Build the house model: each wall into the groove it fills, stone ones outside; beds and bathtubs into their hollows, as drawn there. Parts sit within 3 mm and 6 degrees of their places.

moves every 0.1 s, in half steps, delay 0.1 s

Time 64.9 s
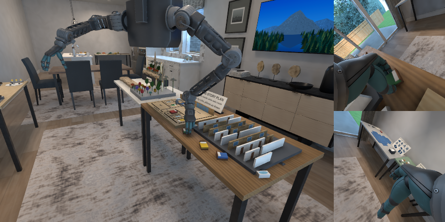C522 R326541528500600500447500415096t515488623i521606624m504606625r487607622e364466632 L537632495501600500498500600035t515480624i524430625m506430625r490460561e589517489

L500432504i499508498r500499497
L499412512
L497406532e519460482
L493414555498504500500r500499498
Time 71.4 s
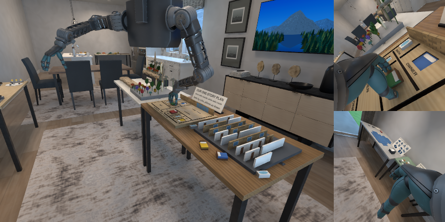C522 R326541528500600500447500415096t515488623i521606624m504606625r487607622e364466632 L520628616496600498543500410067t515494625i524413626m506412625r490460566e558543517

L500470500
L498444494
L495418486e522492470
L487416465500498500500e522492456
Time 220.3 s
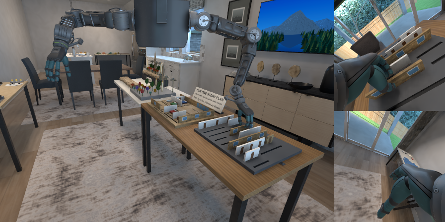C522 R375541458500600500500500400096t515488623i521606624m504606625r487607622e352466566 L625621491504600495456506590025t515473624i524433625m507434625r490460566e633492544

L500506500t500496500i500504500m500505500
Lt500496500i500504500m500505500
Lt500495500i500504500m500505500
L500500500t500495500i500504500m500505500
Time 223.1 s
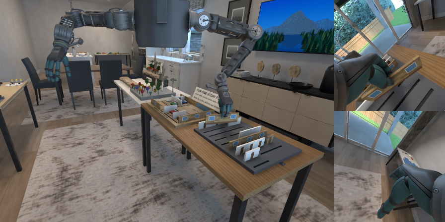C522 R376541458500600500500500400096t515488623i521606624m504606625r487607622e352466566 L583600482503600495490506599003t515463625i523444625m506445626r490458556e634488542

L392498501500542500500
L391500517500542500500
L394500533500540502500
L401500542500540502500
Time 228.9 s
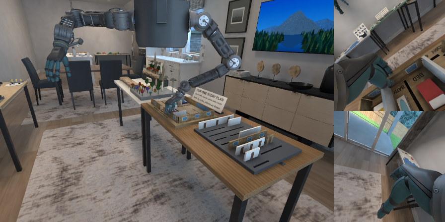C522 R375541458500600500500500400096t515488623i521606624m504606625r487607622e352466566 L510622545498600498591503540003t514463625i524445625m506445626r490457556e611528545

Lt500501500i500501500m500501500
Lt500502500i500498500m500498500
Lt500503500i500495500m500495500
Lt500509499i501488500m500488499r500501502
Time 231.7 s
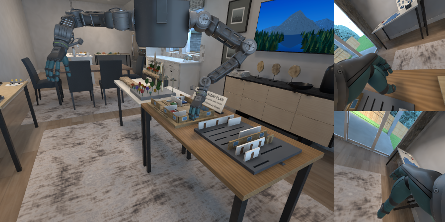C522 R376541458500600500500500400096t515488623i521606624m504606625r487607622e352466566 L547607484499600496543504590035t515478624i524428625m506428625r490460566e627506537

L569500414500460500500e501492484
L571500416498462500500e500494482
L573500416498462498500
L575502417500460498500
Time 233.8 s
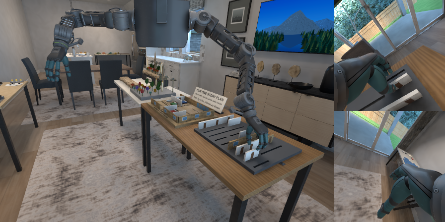C522 R376541458500600500500500400096t515488623i521606624m504606625r487607622e352466566 L607614424504600496456506590035t515478624i524428625m506428625r490460566e618514519

hold
L500500500
L500504500t500495500i500504500m500505500
L500520500498500502500
L500538498i500504500m500505500
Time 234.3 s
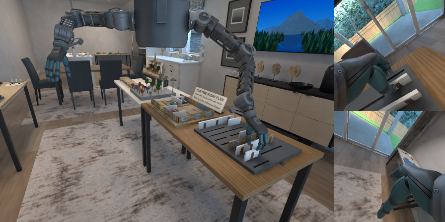C522 R376541458500600500500500400096t515488623i521606624m504606625r487607622e352466566 L607614424504600495456506590031t515476624i524430625m506431625r490460566e618514519

L500542498t500496500i500504500m500505500
L498534498t500496500i500504500m500505500
L500518500t500496500i500504500m500505500
Lt500496500i500504500m500505500
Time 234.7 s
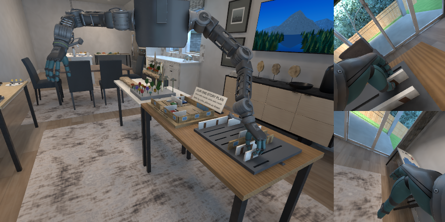C522 R375541458500600500500500400096t515488623i521606624m504606625r487607622e352466566 L607622424503600495456506590019t515470624i524436625m506438625r490460566e613519518

Lt500496500i500504500m500505500
Lt500496500i500504500m500505500
Lt500496500i500505500m500505500
Lt500496500i500505500m500505500
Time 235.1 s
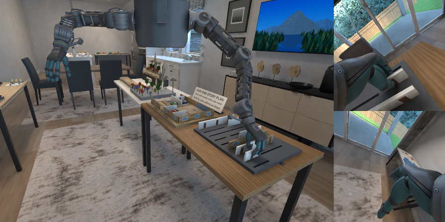C522 R375541458500600500500500400096t515488623i521606624m504606625r487607622e352466566 L607622424503600495456506590010t515466624i524440625m506443625r490460566e613519518

Lt500496500i500505500m500505500
Lt500501500i500505500m500500499
Li500505500
L500502500t500495499i499501500m500503499
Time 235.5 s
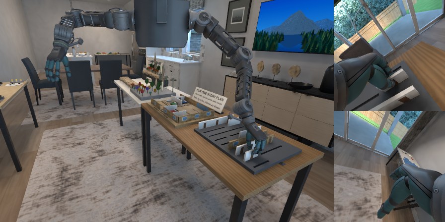C522 R376541458500600500500500400096t515488623i521606624m504606625r487607622e352466566 L607622423503600495456506590006t515466625i524445626m506445626r490460566e613519518

Lt501488497i499502498m500506498r500500499
Lt502483495i498504497m499508497r500500497
Lt502484494i498506497m499509496
Lt501485495r500500497
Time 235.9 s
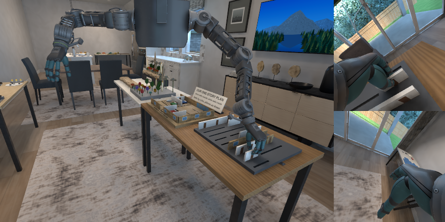C522 R376541458500600500500500400096t515488623i521606624m504606625r487607622e352466566 L607622423503600495456506590003t515464624i523445625m506446626r490460563e613519518

L500496500i499507498r500500497
L500482500
L500462500r500500497
L502434504e537458513
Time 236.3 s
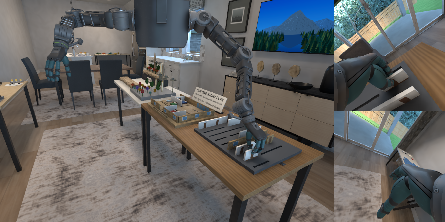C522 R375541458500600500500500400096t515488623i521606624m504606625r487607622e352466566 L607620423503600495456506590003t515464624i524446625m506446626r490460561e614518518

L503412514r500499497e550440520
L507410538500502500500e555432535
L508428566e554430550
L510458592i498506498r500499499e547434556
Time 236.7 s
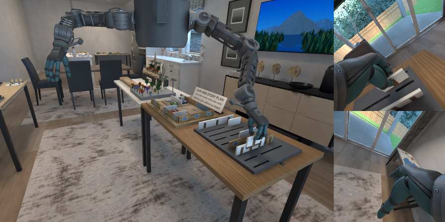C522 R376541458500600500500500400096t515488623i521606624m504606625r487607622e352466566 L608601431503600494457506590003t515464624i524446625m506446626r490459557e626503526

L513484603500500500500e537440555
L515498609e530440550
L515500609r499499499
L515500607
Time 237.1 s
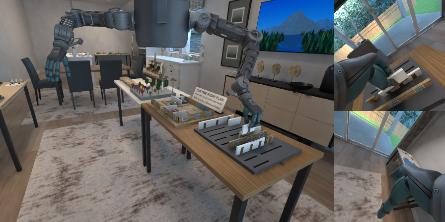C522 R376541458500600500500500400096t515488623i521606624m504606625r487607622e352466566 L611599454503600494456507590003t515464624i523445626m506446626r490458557e633490537

L513502609
L513502609
L515500609
L515500607
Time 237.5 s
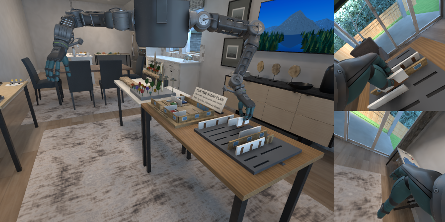C522 R376541458500600500500500400096t515488623i521606624m504606625r487607622e352466566 L614599474503600494456506590003t515464624i523445626m506446626r489457556e635481541

L515502609
L511502609
L509500610
L505500610
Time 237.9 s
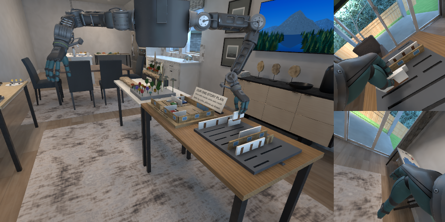C522 R376541458500600500500500400096t515488623i521606624m504606625r487607622e352466566 L617599501503600494456506590003t515464624i523445626m506446626r489457556e636470544

L501502610m499509495
L495502611
L489502609
L483500608500500502500
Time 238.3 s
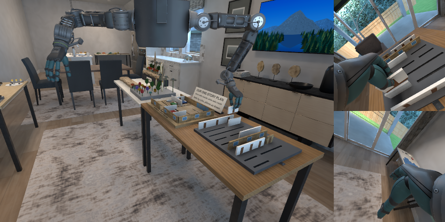C522 R376541458500600500500500400096t515488623i521606624m504606625r487607622e352466566 L616599521503600495457506590003t515464624i523445626m506447625r489457556e636469545

L477500608
L469502607
L463502604
L456502600
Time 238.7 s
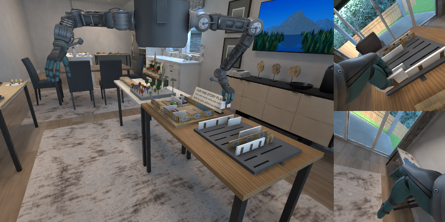C522 R375541458500600500500500400096t515488623i521606624m504606625r487607622e352466566 L609599547502600494457506590003t515464624i523445626m506447625r489457556e636476548

L452500598
L444500597
L440500593t500486495
L433502588
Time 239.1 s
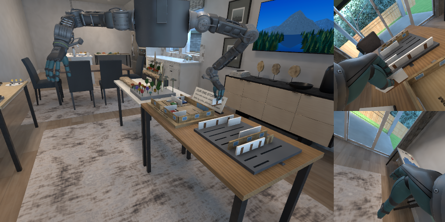C522 R376541458500600500500500400096t515488623i521606624m504606625r487607622e352466566 L599599565502600494457506590003t515464624i523445626m506447625r489457556e635484553

L427502582
L422500579500498498500e468572543
L420500575
L416500569
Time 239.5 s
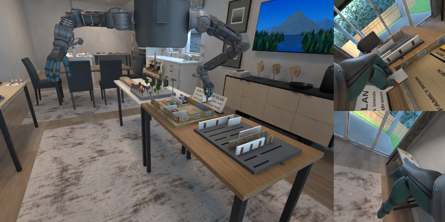C522 R376541458500600500500500400096t515488623i521606624m504606625r487607622e352466566 L583599582503600494457507590003t515464624i523445626m506447625r489457556e629499562

L413500568502500500500
L411500564e447548563
L409502562e444532577
L409500562e439524581
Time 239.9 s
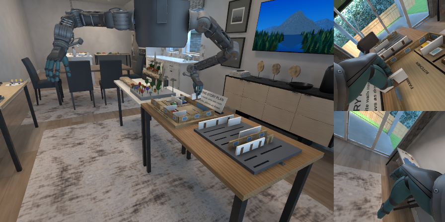C522 R375541458500600500500500400096t515488623i521606624m504606625r487607622e352466566 L561599597503600494457506590003t515464624i523445626m506447625r489457556e616513578

L409500562e434524574
L409500560e430518572
L409500562e424516569
L409500564
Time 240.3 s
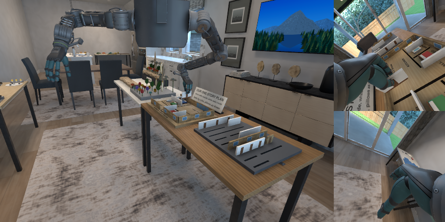C522 R375541458500600500500500400096t515488623i521606624m504606625r487607622e352466566 L544599609503600494457506590003t515464624i523445626m506447625r489457556e604516590

L409500560
L407500560
L409500562502500500500
L415508557
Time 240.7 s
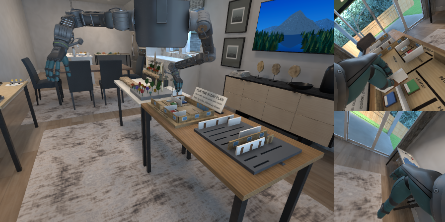C522 R376541458500600500500500400096t515488623i521606624m504606625r487607622e352466566 L524599621502600494457507590003t515464624i523445626m506447625r489457556e586520602

L428514548
L456520530
L485520511
Lt499486495i500505497m500509495
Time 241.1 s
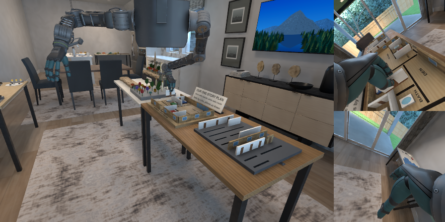C522 R375541458500600500500500400096t515488623i521606624m504606625r487607622e352466566 L511603630503600494457507590003t515464624i523445626m506447625r489457556e566521608

L502504500
hold
hold
Li499504499
